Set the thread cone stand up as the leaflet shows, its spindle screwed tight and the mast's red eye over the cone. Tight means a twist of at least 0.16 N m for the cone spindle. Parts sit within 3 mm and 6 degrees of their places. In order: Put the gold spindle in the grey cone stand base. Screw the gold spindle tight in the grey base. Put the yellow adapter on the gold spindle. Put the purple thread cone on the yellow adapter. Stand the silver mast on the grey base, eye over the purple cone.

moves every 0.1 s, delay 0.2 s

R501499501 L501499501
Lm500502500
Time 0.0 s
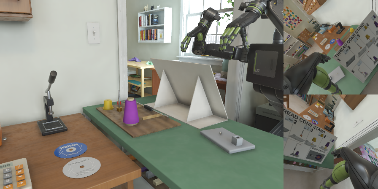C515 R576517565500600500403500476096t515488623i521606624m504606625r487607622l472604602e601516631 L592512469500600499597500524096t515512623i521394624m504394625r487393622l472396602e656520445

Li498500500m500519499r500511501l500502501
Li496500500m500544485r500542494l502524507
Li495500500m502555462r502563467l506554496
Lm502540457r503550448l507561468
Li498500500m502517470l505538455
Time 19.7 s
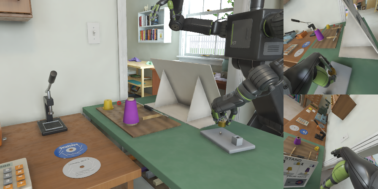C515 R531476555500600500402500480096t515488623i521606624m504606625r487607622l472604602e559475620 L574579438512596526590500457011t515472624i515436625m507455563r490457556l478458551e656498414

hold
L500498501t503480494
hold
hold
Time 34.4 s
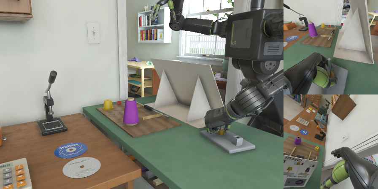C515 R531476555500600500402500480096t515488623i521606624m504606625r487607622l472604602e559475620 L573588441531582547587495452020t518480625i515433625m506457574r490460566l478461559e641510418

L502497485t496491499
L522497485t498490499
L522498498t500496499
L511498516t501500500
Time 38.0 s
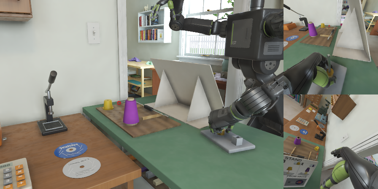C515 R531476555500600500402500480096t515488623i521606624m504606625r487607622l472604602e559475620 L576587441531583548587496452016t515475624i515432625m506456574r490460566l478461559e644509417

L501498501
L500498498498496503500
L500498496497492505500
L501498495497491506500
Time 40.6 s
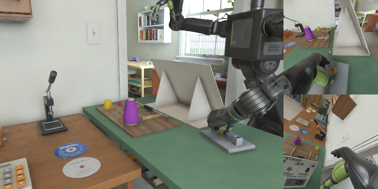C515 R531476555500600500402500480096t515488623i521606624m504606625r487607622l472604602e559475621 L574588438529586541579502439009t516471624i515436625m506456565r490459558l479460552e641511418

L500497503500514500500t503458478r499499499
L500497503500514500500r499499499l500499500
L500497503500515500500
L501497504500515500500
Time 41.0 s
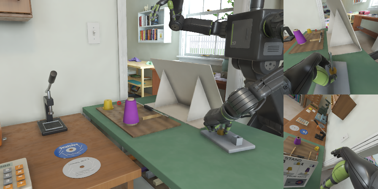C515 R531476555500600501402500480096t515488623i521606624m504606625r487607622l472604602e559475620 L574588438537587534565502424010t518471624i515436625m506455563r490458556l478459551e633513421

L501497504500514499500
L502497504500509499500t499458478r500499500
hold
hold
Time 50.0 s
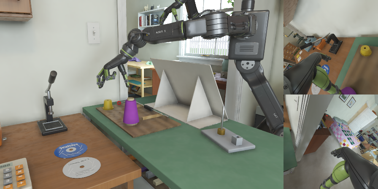C515 R548476629500600500407500537096t515488623i521606624m504606625r487607622l472604602e610475671 L470552480500600498600500497096t515512623i524396625m507394625r490460566l479461560e563491454

B503496460
B502497471
B501498483
B500499493
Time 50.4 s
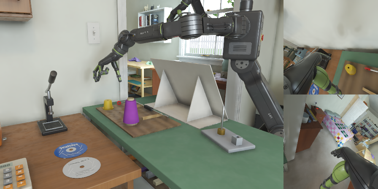C515 R562476649500600500415500553096t515488623i521606624m504606625r487607622l472604602e627475678 L458552516500600498598500480096t515512623i524396625m507394625r490460566l479461560e547491471

hold
hold
hold
hold
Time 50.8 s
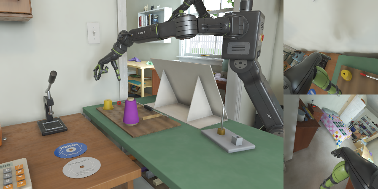C515 R565476652500600500417500555096t515488623i521606624m504606625r487607622l472604602e631475679 L457552523500600498597500476096t515512623i524396625m507394625r490460566l479461560e544491474

hold
hold
hold
hold
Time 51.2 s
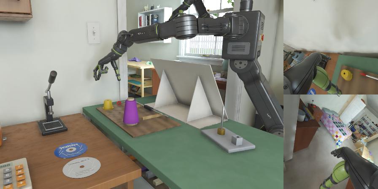C515 R565476652500600500417500555096t515488623i521606624m504606625r487607622l472604602e631475679 L457552522500600498597500477096t515512623i524396625m507394625r490460566l479461560e544491474

hold
hold
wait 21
L498516505500501500500t500483501i500512500m500512500
L496534508500502500500
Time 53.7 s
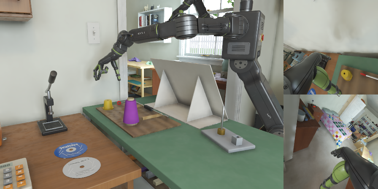C515 R565476652500600500417500555096t515488623i521606624m504606625r487607622l472604602e631475679 L457552522500600498597500477096t515512623i524396625m507394625r490460566l479461560e544491474

L497543507500502500500t500486501i500511500m500512500
L499542503t500494500i500511500m500512500
L501535500t500493500i500506500m500512500
L502524500i500504500m500505500
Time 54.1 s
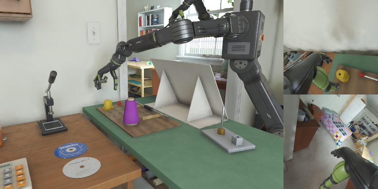C515 R565476652500600500417500555096t515488623i521606624m504606625r487607622l472604602e631475679 L456567525501600499597499474072t515495624i524409625m506407625r490460566l479461560e542495479

L502511500t500499500
Lt501492500i500505500m500503500r500500499l500500499
Lt500499500i500503500m500503500r500499500l500499500
Lt500492500i500504500m500505500r500500499l500500499
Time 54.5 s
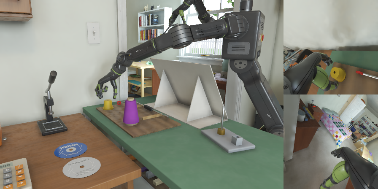C515 R565476652500600500417500555096t515488623i521606624m504606625r487607622l472604602e631475679 L456576525501600499597499474060t515490624i524415625m506415625r490460566l479461560e541500482

L501500501t500502500i500499500m499500500r500500501l500500501
L501510501i500499500m500499500
L502520501t500504500i500499500
L502519500
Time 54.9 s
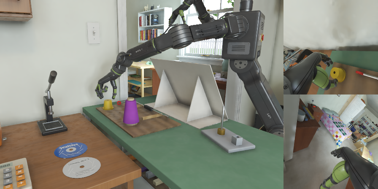C515 R565476652500600500417500555096t515488623i521606624m504606625r487607622l472604602e631475679 L456576525500600499597499474051t515485624i523419625m506419625r490460566l479461559e541500482

L501511501
L502503500r500500499
L502499500
hold
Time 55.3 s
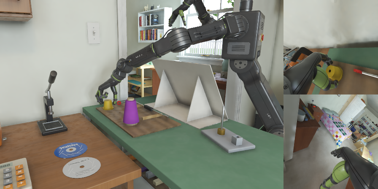C515 R565476652500600500417500555096t515488623i521606624m504606625r487607622l472604602e631475679 L456584525501600499597499474056t515488624i524418625m506418625r490460567l478461560e540504485

Lt500495500i500505500m500505500
hold
Lt500495500i500505500m500505500
Lt500496500i500505500m500505500
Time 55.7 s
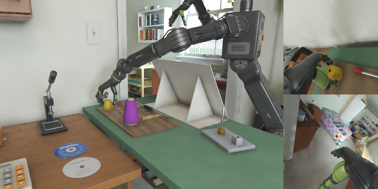C515 R565476652500600500417500555096t515488623i521606624m504606625r487607622l472604602e631475679 L456584525500600499597499474051t515486624i524420625m506420625r490460566l478461560e540504484

Lt500496500i500505500m500505500
Lt500496500i500505500m500505500
Lt500496500i500505500m500505500
Lt500501500i500505500m500501500
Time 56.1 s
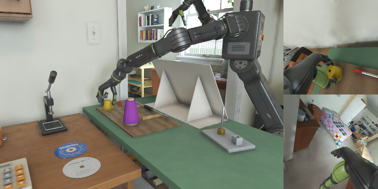C515 R565476652500600500417500555096t515488623i521606624m504606625r487607622l472604602e631475679 L456584525500600499597499474041t515482624i524426625m506426625r490460566l478461560e540504485

Lt500496499i500501499m500501499l500500499
Lt500490498i500503499m500503499r500500498l501500498
Lt501484497i499505499m500506498r500500497l501500497
Li499506499m500507498r500500497
Lt501486498i499508499m500508498r500500497l501500497
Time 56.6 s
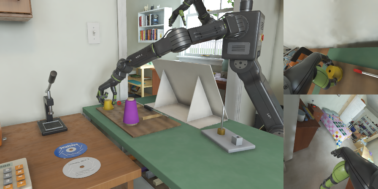C515 R565476652500600500417500555096t515488623i521606624m504606625r487607622l472604602e631475679 L456584525500600499597499474037t515481624i524428625m506428625r490460565l479461559e540504485

Lr500500497
Lr500500497l501500498
Lt501485497r500500497l500500498
hold
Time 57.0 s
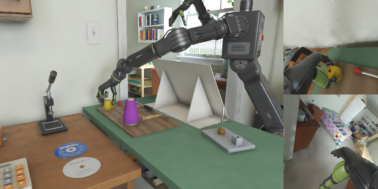C515 R565476652500600500417500555096t515488623i521606624m504606625r487607622l472604602e631475679 L456584525500600499597499474036t515480624i524429625m507428625r490460562l479461556e540504485

Lr500499497l500500498
L502493501e500495500
L502485501e499493498
L504476500501503500500t502485497r499499499l500499499e502489492
L508469500501506500500
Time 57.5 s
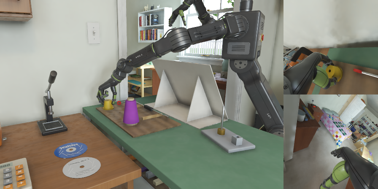C515 R565476652500600500417500555096t515488623i521606624m504606625r487607622l472604602e631475679 L456584525500600499597499474036t515480624i524429626m507428625r490460557l479461553e540503484

L514462500500509500500
L521459500500511500500r500498499l500499499
L526459499500511500500
L530461499500511500500
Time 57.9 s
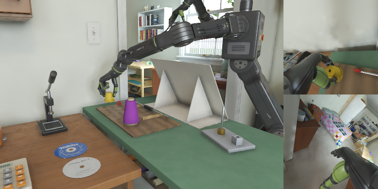C515 R565476652500600500417500555096t515488623i521606624m504606625r487607622l472604602e631475679 L459571525500600499594500466036t516480624i524429626m507428625r490459557l478460552e543497478

L533463500500512499500
L533466500500512499500
L526475500500511499500
L517484500500509500500
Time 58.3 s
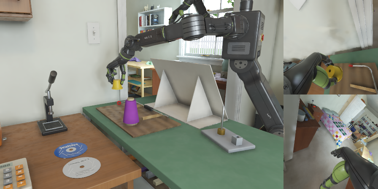C515 R565476652500600500417500555096t515488623i521606624m504606625r487607622l472604602e631475679 L470555524500600499587500451036t516480624i524429626m507428625r490457556l478459551e551492466

L509492501
L504497501500502499500
hold
hold
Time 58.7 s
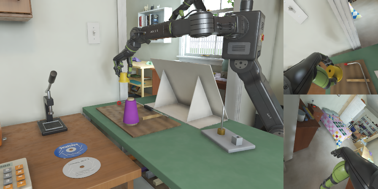C515 R565476652500600500417500555096t515488623i521606624m504606625r487607622l472604602e631475679 L478547524499600499581500441036t516480624i524429626m507428625r490457556l478459551e556490461

B500500501
B500500508
B500500521
B500500536
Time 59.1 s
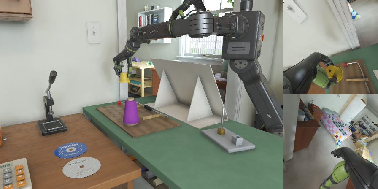C515 R565476652500600500417500555096t515488623i521606624m504606625r487607622l472604602e631475679 L478548524500600499580499440036t516480624i524429626m507428625r490457556l478459551e556490461

B500500550
B500500560
B500500567
B500500571
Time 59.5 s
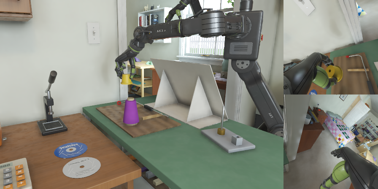C515 R558476646500600500413500549096t515488623i521606624m504606625r487607622l472604602e619475677 L481547511500600499585499447036t516480624i524429626m507428625r490457556l478459551e566490452

B500500572
B500500568
B500500560
B500500550
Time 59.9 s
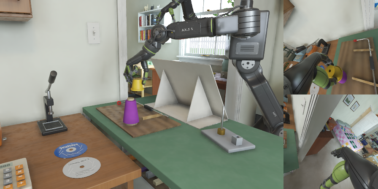C515 R541476622500600500404500527096t515488623i521606624m504606625r487607622l472604602e595475668 L497548473501600499595499468036t516480624i524429626m507428625r490457556l478459551e591490437

B500500539
B500500524
B500500509
hold
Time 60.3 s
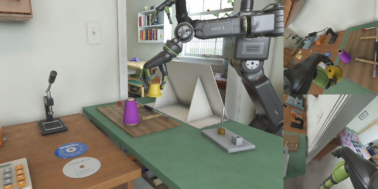C515 R532476604500600501401500511096t515488623i521606624m504606625r487607622l472604602e579475658 L513548450501600500599499483036t516480624i524429626m507428625r490457556l478459551e611490430

hold
hold
hold
L503498500
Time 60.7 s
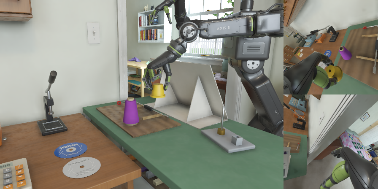C515 R531476603500600500400500510096t515488623i521606624m504606625r487607622l472604602e577475657 L515548449501600499599499485036t516480624i524429626m507428625r490457556l478459551e613490429

L509498500500502500500
L517497499500503500500
L527497497500504500500
L535496496500504500500
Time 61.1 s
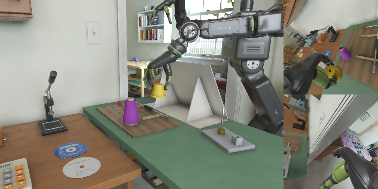C515 R532476603500600500400500510096t515488623i521606624m504606625r487607622l472604602e577475657 L515547448501600499599499484036t516480624i524429626m507428625r490457556l478459551e614490429

L542496495501504500500
L546497495501505500500
L547498494500505500500
L547498494500504500500
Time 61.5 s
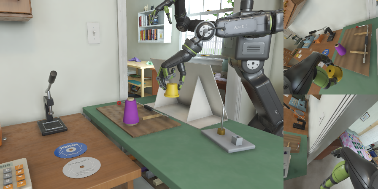C515 R532476603500600500400500510096t515488623i521606624m504606625r487607622l472604602e577475657 L530546446501600500598499478036t516480624i524429626m507428625r490457556l478459551e628488427

L547499494501504500500e543497506
L548501494501505499500t500486497i499507498l500499500e542501508
L547503494501505499500
L545505494501505500500
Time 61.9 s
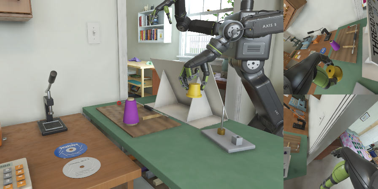C515 R532476603500600500400500510096t515488623i521606624m504606625r487607622l472604602e577475657 L550546443500600500596500471036t516480624i524429626m507428625r490457556l478459551e648485428

L540509495500504500500
L532510497500504500500
L521510498500504499500
L511510499
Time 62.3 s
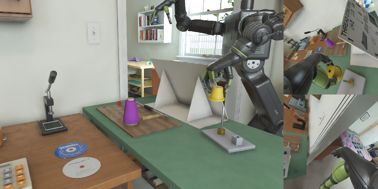C515 R532476603500600500400500510096t515488623i521606624m504606625r487607622l472604602e577475657 L569549440500600501594500465036t515480624i524430625m507428625r490457556l478458551e665485433

L504506500
hold
hold
L501498501500501500500
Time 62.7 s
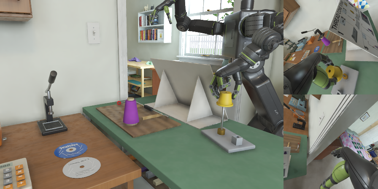C515 R532476603500600500400500510096t515488623i521606624m504606625r487607622l472604602e577475657 L575553439501600501592499461036t515480624i524430625m507428625r490457556l478458551e669486435

hold
hold
hold
L501499501
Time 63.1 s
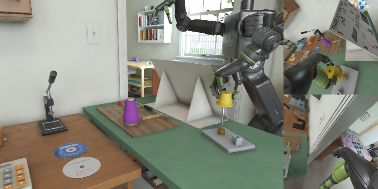C515 R532476603500600500400500510096t515488623i521606624m504606625r487607622l472604602e577475657 L575553439501600501592499461036t515480624i524430625m507428625r490457556l478458551e668486435

hold
L501499500
hold
L500499501
hold
L501499501
L501499502
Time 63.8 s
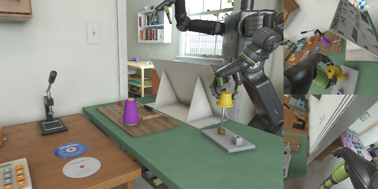C515 R532476603500600500400500510096t515488623i521606624m504606625r487607622l472604602e577475657 L575553438501600501592499461036t515480624i524430625m507428625r490457556l478458551e668486435

L500500503
L500501504
L500503503t502485497m499507498
L501504501
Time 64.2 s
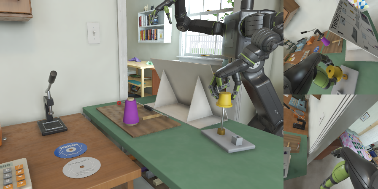C515 R532476603500600500400500510096t515488623i521606624m504606625r487607622l472604602e577475657 L575554439501600501592499461036t515480624i524430625m507428625r490457556l478458551e668486435

L501504500
L501504501
L501504501
L501503501
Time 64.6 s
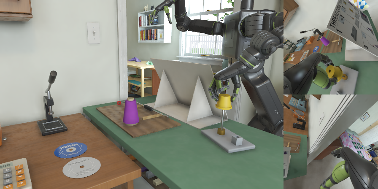C515 R532476603500600500400500510096t515488623i521606624m504606625r487607622l472604602e577475657 L575556439501600501592499461035t516480624i524429625m506429625r490457556l478458551e667486434

hold
hold
hold
L501510500
L500522500499499501500
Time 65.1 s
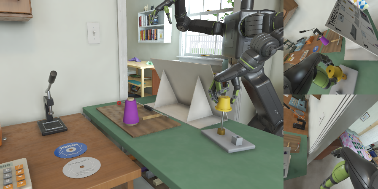C515 R532476603500600500400500510096t515488623i521606624m504606625r487607622l472604602e577475657 L575558439501600501592499460035t516480624i524429625m506429625r490457556l478458551e667486434

L500532500
L501537500t500485497
L500531500
L500522500
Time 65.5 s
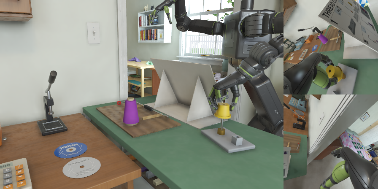C515 R532476603500600500400500510096t515488623i521606624m504606625r487607622l472604602e577475657 L575566439501600500592500461035t517480624i524429625m506429625r490457556l478458551e664488433

L501512500
L501505500t498485497
hold
hold
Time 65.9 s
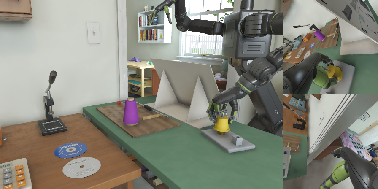C515 R532476603500600500400500510096t515488623i521606624m504606625r487607622l472604602e577475657 L575577439501600500592500461035t517480624i524429625m506429625r490457556l478458551e660490431

L500499500
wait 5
Lt498488498i499506499m500505499
Lt499495499i500502499m500502499
Lt500501500i500499500m500499500
Lt500503500i500497500m500497500
L501499501t500504500i500495500m500495500
